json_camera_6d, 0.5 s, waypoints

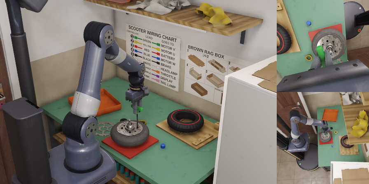R -6 92 1740, 1 89 46, -67 35 -66, 15. Base. Camera 1060, -1 -89 -45
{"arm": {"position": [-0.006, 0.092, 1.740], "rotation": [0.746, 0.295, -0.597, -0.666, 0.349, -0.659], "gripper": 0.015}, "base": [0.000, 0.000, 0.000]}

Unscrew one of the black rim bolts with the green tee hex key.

{"arm": {"position": [-0.006, 0.098, 1.743], "rotation": [0.091, 0.450, -0.888, -0.996, 0.054, -0.075], "gripper": 0.000}, "base": [0.000, 0.000, 0.000]}
